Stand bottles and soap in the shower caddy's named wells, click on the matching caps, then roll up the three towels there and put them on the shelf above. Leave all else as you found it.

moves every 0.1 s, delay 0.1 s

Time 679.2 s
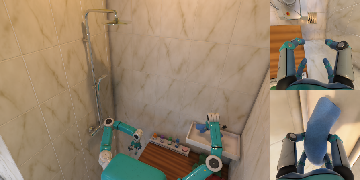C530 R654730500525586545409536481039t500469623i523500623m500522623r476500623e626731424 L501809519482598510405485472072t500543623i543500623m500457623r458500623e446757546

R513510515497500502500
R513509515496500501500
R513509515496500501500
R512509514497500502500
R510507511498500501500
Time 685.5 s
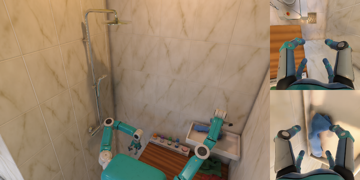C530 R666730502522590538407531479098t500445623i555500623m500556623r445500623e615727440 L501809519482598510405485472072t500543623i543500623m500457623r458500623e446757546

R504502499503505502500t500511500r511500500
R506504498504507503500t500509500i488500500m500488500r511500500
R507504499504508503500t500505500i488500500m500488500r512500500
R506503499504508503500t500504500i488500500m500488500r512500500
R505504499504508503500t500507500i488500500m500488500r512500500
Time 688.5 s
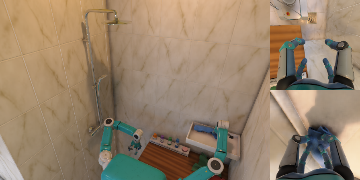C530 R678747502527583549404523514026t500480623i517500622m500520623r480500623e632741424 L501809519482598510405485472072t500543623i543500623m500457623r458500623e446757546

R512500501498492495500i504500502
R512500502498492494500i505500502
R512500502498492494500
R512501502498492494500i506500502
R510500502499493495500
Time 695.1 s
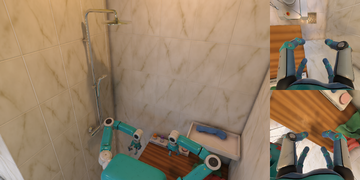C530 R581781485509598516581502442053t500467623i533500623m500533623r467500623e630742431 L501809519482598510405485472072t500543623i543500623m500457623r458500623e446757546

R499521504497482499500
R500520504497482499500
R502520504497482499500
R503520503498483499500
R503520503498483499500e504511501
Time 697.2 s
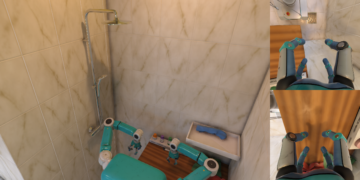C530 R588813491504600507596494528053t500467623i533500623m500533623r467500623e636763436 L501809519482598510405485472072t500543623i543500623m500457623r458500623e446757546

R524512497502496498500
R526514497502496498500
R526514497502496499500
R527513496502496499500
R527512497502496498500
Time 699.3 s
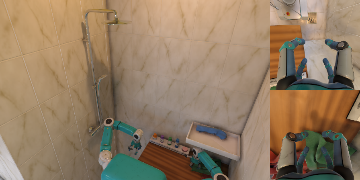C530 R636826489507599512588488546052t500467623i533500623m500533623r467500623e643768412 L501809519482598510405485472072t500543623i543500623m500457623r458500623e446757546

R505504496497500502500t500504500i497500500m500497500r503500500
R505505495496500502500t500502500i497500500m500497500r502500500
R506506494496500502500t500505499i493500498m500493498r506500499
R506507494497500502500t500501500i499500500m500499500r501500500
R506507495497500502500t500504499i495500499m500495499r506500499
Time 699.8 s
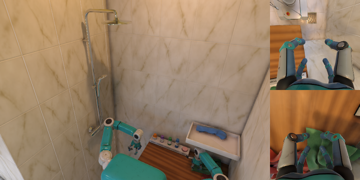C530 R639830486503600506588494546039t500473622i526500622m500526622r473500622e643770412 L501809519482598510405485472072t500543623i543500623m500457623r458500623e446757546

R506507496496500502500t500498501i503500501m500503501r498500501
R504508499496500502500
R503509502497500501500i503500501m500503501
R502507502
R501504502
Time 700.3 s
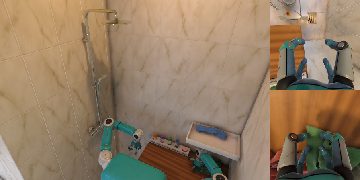C530 R642835486500600500589499546042t500472623i528500623m500527622r472500623e643772414 L501809519482598510405485472072t500543623i543500623m500457623r458500623e446757546

Rm500502501
hold
Rm500503502
Rm500504502
Rt500504500i496500500m500499501r503500500
Rt500505500m500497501r504500500
Rt500505500i496500500r504500500
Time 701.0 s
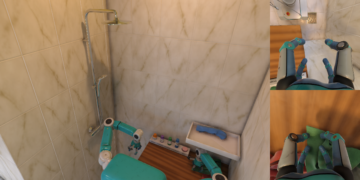C530 R642835486501600501589499546037t500475623i526500623m500525622r474500623e643773415 L501809519482598510405485472072t500543623i543500623m500457623r458500623e446757546

Rt500505500i495500500m500497501r504500500
Rt500505500i495500500m500496500r504500500
Rt500505500i495500500m500496500r504500500
Rt500505500i495500500m500496500r505500500
R500501499t500505500i495500500m500496501r505500500
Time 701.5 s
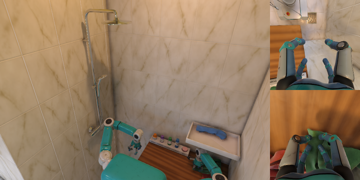C530 R642835487501600501589499546025t500482623i521500623m500520623r479500623e643773415 L501809519482598510405485472072t500543623i543500623m500457623r458500623e446757546

Rt500505500i494500500r505500500
Rt500505500i494500500m500495500r505500500
Rt500505500i494500500m500494500r505500500
Rt500505500i493500499m500494499r505500500
Rt500505500i492500499m500494500r506500500
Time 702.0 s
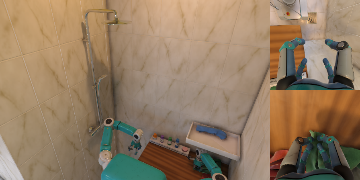C530 R642835487501600501589499547012t500489624i516500624m500514624r485500624e643773415 L501809519482598510405485472072t500543623i543500623m500457623r458500623e446757546

Rt500506500i492500499m500494500r506500500
Rt500507499i497500498m500494499r506500499
Rt500508499i498500498m500492499r507500499
Rt500503498m500492499r504500499
Rm500492499
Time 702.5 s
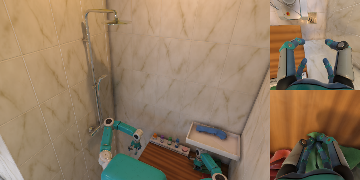C530 R642834487501600501589499547005t500492625i515500624m500510625r487500625e643772415 L501809519482598510405485472072t500543623i543500623m500457623r458500623e446757546

Rt500510495i489500495m500489494r512500494
Rt500516491i480500489m500481487r521500488
Rt500520488i475500484m500476481r527500482
Ri476500485m500477483r526500483
hold
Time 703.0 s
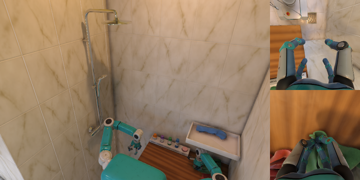C530 R642835487501600501589499546000t500496623i511500622m500506622r489500624e643773415 L501809519482598510405485472072t500543623i543500623m500457623r458500623e446757546

Ri478500486m500479485
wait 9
R500502499
hold
R500501499
hold
hold
R499500499
R498497499
R498494499
R497490499i482500488m500482486r521500485
R496488499i482500488
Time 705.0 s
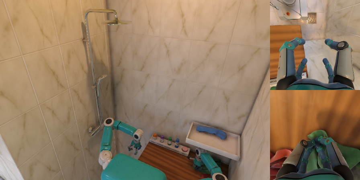C530 R641833487500600500589499546000t500498622i508500621m500504622r492500622e643772415 L501809519482598510405485472072t500543623i543500623m500457623r458500623e446757546

R496488499m500481486
R497490499
R498493499
R499495500
R499497500
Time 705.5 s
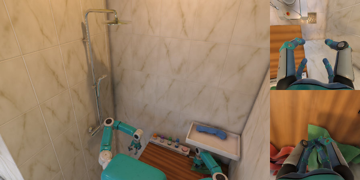C530 R640829486501600501589499546000t500497623i508500621m500505622r492500622e643770415 L501809519482598510405485472072t500543623i543500623m500457623r458500623e446757546

hold
Rt500512492i486500491m500484489r518500489
Rt500505497i495500498m500494497r508500496
Rt500502498i499500500m500499499r503500498
Ri499500500
R500499500t500502498i499500499
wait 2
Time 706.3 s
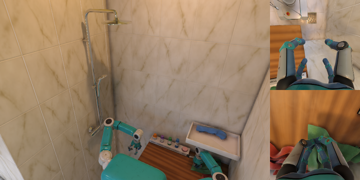C530 R640829487500600501589499546000t500496622i510500622m500507622r490500623e643770415 L501809519482598510405485472072t500543623i543500623m500457623r458500623e446757546

hold
R500499500502500500500t500486500i508500501m500512501r492500500
R500499501505500499500t500479500i516500501m500520501r483500500
R500500501508500498500t500472501i523500501m500527501r476500500
R500500502511500497500t500479501i519500501m500521501r480500501
R500501503512500496500
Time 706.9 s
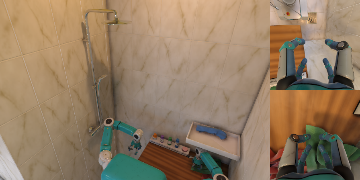C530 R640829488504599514588490546051t500467623i531500623m500532623r468500623e643770410 L501809519482598510405485472072t500543623i543500623m500457623r458500623e446757546

R500500503512500496500
R499501503509500498500t500499500m500502500r498500500
R500502503505500499500
R500504502t500501500m500499500e500499499
R500504501501500500500
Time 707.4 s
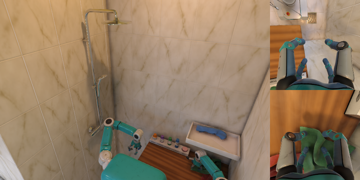C530 R640831490508597524588482544057t500465623i535500623m500535623r465500623e644770406 L501809519482598510405485472072t500543623i543500623m500457623r458500623e446757546

R500502501
R500502500
hold
hold
hold
R499502499
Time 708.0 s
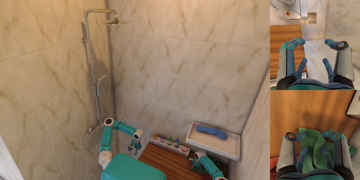C530 R641832491508597525588482544055t500465623i535500623m500534623r465500623e644770406 L501809519482598510405485472072t500543623i543500623m500457623r458500623e446757546

R498504499
R494503495
R489502491
R485501490500502500500
R484501491500503500500
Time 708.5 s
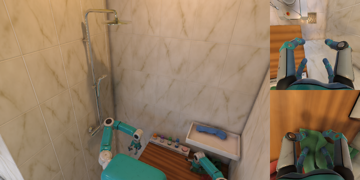C530 R637834488508596525588481543054t500467623i535500623m500534623r467500623e644770405 L501809519482598510405485472072t500543623i543500623m500457623r458500623e446757546

R484501491500504500500
R484501491500504500500t500498500
R484500491500504501500
R483500491500504501500
R483501493500505500500r498500501
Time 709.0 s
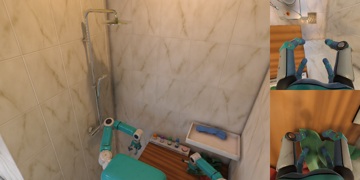C530 R628834484510596525591481537054t500466623i535500623m500534623r467500623e644770403 L501809519482598510405485472072t500543623i543500623m500457623r458500623e446757546

R483501495500506500500t500498501r497500501
R482500497500507501500
R481500497500507501500
R481501497500507500500
R483501496500507500500t500498500
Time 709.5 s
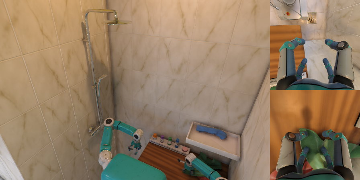C530 R619834483514596523595481525055t500466623i535500623m500534623r466500623e644771407 L501809519482598510405485472072t500543623i543500623m500457623r458500623e446757546

R486501497500505501500r497500500
R490501498499504501500
R494501498500502500500
Rr497500501
hold
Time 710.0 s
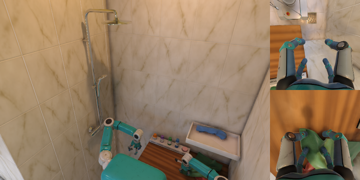C530 R615834482514596523596481520055t500465623i535500623m500534623r466500623e644771409 L501809519482598510405485472072t500543623i543500623m500457623r458500623e446757546

hold
hold
R495501499499502500500
R489501499499505501500
R482501500499508501500t500499501
R477501500499510501500e498502520
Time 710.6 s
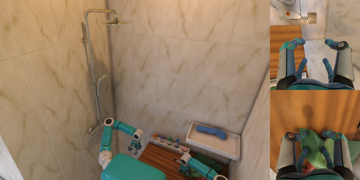C530 R610834483515597520598482512055t500466623i535500623m500534623r465500623e643772413 L501809519482598510405485472072t500543623i543500623m500457623r458500623e446757546

R474501500499511501500
R473501500499511501500r497500501
R474501501499511501500
R474501502499511501500t500498500
R474501503499513501500
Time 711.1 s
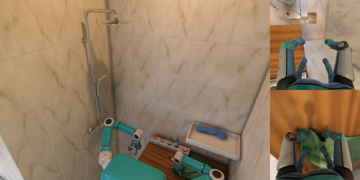C530 R597834484517597515598484493055t500466623i535500623m500534623r465500623e641774426 L501809519482598510405485472072t500543623i543500623m500457623r458500623e446757546

R474501503500515501500r498500501
R475501504500515501500
R475501506500515501500
R475501507499516500500
R476501508499516500500
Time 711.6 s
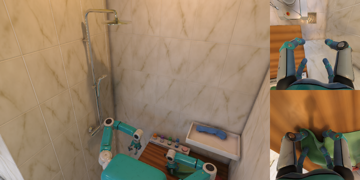C530 R585834487519598510594485469055t500465623i535500623m500534623r466500623e634777442 L501809519482598510405485472072t500543623i543500623m500457623r458500623e446757546

R476500510500516501500
R477501511500516501500
R478501512500516500500r497500501
R479500514500516500500
R480500516500516500500
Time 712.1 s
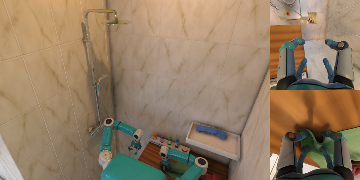C530 R573834494520598504581485443055t500465623i535500623m500534623r465500623e624780456 L501809519482598510405485472072t500543623i543500623m500457623r458500623e446757546

R481501517500516500500
R482501518501515499500
R482500518501515499500e478499519
R483501519500515500500e479493517
R484501520500515500500e479489516
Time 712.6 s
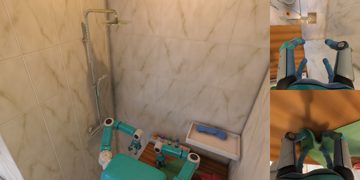C530 R564834503521598498562485423055t500465623i535500623m500534623r465500623e613779466 L501809519482598510405485472072t500543623i543500623m500457623r458500623e446757546

R485501521501514500500e480493514
R486501521501512500500
R487501522500510500500
R488501522500508500500
R489501523501508500500r498500500
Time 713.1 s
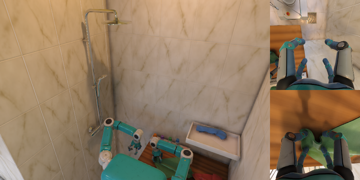C530 R557834516519598493544485412055t500466623i535500623m500534623r465500623e603778473 L501809519482598510405485472072t500543623i543500623m500457623r458500623e446757546

R490501524501508500500
R491501524501508500500
R491501523501508500500
R491501523501508500500
R491501523501507500500
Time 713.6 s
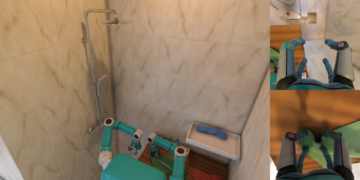C530 R553834527517598492532486406055t500466623i535500623m500534623r466500623e591778478 L501809519482598510405485472072t500543623i543500623m500457623r458500623e446757546

R492501519500506500500
R495501513500504500500
R497500506501502499500
R499500502501501499500r498500501
hold
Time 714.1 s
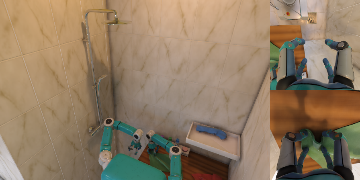C530 R550834533517598491527487404055t500466623i535500623m500534623r466500623e584778480 L501809519482598510405485472072t500543623i543500623m500457623r458500623e446757546

Rt500498500
Rt500503501i495500500m500495500r503500501 L500499499t500496500i496500500m500504500r504500500
R500501500t500504500m500494500r505500500 L503500497500500499500t500495500i495500500m500505500r505500500
Rt500505500i495500500m500494500r505500500 L506501493499500498500t500495500i495500500m500505500
R501501500500500500500t500506500i495500500m500494500r505500500 L510503489498500497500t500495500i495500500m500505500r505500500
Rt500505500i495500500m500494500r505500500 L514504486498500496500t500495500i495500500m500505500r505500500e514501499
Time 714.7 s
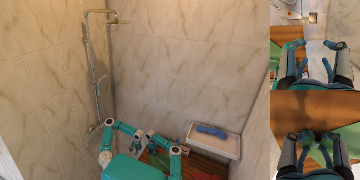C530 R550834533516598491527487404044t500471623i529500623m500528624r470500623e584778480 L503810516484598509405487473062t500537623i538500623m500462623r462500623e449758546

R501500500500500501500t500505500i495500500m500494500r505500500 L516504484498500496500t500496500i495500500m500505500e516501499
R501500500t500505500i494500500m500494500r505500500 L516504484498500496500t500495499i493500499m500506499r506500499e515504500
R501500500501501500500t500505500i494500500m500494500r505500500 L515505484497500496500t500499500i498500500m500502500r502500500e513504500
R501500500501501500500t500505500i494500500m500494500r505500500 L515505484497500495500e514505499
R501500500501500501500t500505500i494500499m500493499r505500500 L516505484498500495500
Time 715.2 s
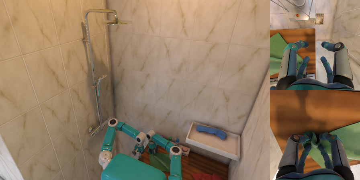C530 R550834534515599492526488404028t500479623i522500624m500520624r477500623e585778480 L512814508492600505404493473052t500533623i532500623m500468623r467500623e457759546

Rt500505500i494500500m500493499r505500500 L516505485498500496500i501500500
R501500500t500505500i494500500m500493499r505500500 L516506486498498495500
R501500500500500501500t500505500i495500500m500494500r505500500 L517506488498496494500
R501500500t500505500i494500499m500493499r505500500 L518506489497495494500
R501500500t500505500i494500500m500492499r506500500 L519506489497494494500
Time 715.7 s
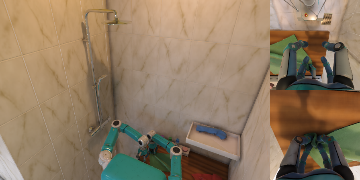C530 R551834534513599493527489404016t500485623i515500624m500515625r482500624e586778479 L522817501501600500405501468052t500533623i533500623m500467623r467500623e464763545

R501500501501500500500t500506499i494500499m500491498r506500499 L518506490498493494500
R501500501501500501500t500506499i493500499m500491498r507500499 L518507490498493494500
Rt500506499i492500499m500496498r507500499 L519507491498493494500
R501501500t500501499r507500499 L519507491497493494500
R501501500501500501500t500503499i494500498m500493497r504500499 L519507491497494493500
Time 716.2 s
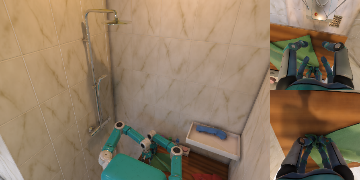C530 R551834534512599494527490404012t500488624i512500626m500514626r485500625e586778479 L532822496512599497411509456052t500533623i533500623m500467623r467500623e470767544

Rt500509495i487500492m500483492r512500493 L518506491498494494500
Rt500515492i478500486m500475486r521500488 L514505492499495495500
Rt500519489i473500481m500470481r526500483 L510503495499496496500
Ri474500482r524500485 L504501498
Rm500472482 L501499499
